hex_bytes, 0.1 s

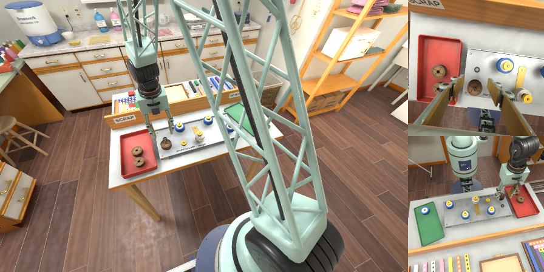R -217 608 550, 0 100 1, 94 0 33, 74. Camera 707, 0 76 65, 100 0 0

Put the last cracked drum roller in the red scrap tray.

755808861800800800947
